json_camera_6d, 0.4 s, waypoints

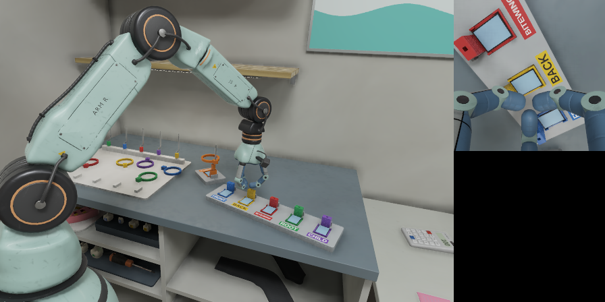R 64 113 890, -6 95 32, -99 -10 8, 10, tips 0 -13 134, 11 6 133, -12 7 134. Base. Camera 487, 4 -94 -35
{"arm": {"position": [0.064, 0.113, 0.890], "rotation": [-0.110, 0.308, -0.945, -0.992, -0.096, 0.084], "gripper": 0.010, "thumb": [0.000, -0.013, 0.134], "index": [0.011, 0.006, 0.133], "middle": [-0.012, 0.007, 0.134]}, "base": [0.000, 0.000, 0.000]}

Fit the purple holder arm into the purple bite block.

{"arm": {"position": [0.064, 0.112, 0.889], "rotation": [-0.110, 0.304, -0.946, -0.992, -0.100, 0.083], "gripper": 0.011, "thumb": [0.000, -0.016, 0.136], "index": [0.014, 0.008, 0.136], "middle": [-0.014, 0.008, 0.136]}, "base": [0.000, 0.000, 0.000]}
